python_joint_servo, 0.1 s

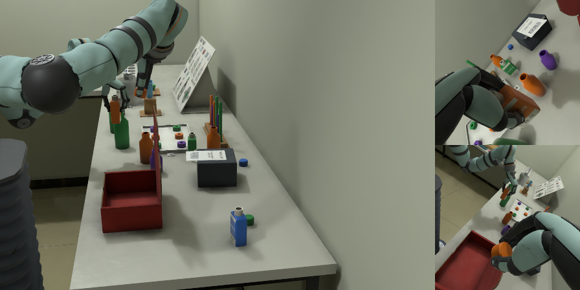R joints 77 64 -48 92 154 -100 3, 458 -165 1113, -27 4 -96, 16 99 -1, 20, tips 13 22 104, 18 54 105, 3 55 106. L joints 18 28 10 129 82 -127 51, 430 284 950, 0 -2 -100, -97 24 0, 24, tips 13 -20 104, 18 -57 105, 3 -56 106. Torso joints 262. Base. Camera 333 -1278 1383, 25 91 -34, 96 -26 0
right.servo_j([1.349, 1.114, -0.840, 1.608, 2.680, -1.750, 0.056])
right.gripper.move(0.020)
right.move_thumb(0.013, 0.022, 0.104)
right.move_index(0.018, 0.054, 0.105)
right.move_middle(0.003, 0.055, 0.106)
left.servo_j([0.313, 0.490, 0.179, 2.244, 1.432, -2.219, 0.888])
left.gripper.move(0.024)
left.move_thumb(0.013, -0.020, 0.104)
left.move_index(0.018, -0.057, 0.105)
left.move_middle(0.003, -0.056, 0.106)
torso.move(0.262)
base.move(0.000, 0.000, 0.000)

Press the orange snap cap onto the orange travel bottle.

right.servo_j([1.344, 1.103, -0.842, 1.569, 2.691, -1.767, 0.035])
right.gripper.move(0.005)
right.move_thumb(0.014, 0.032, 0.102)
right.move_index(0.017, 0.048, 0.103)
right.move_middle(0.004, 0.049, 0.104)
left.servo_j([0.332, 0.483, 0.160, 2.224, 1.416, -2.220, 0.890])
left.gripper.move(0.009)
left.move_thumb(0.014, -0.032, 0.102)
left.move_index(0.018, -0.051, 0.104)
left.move_middle(0.004, -0.051, 0.104)
base.move(-0.022, 0.034, -0.078)
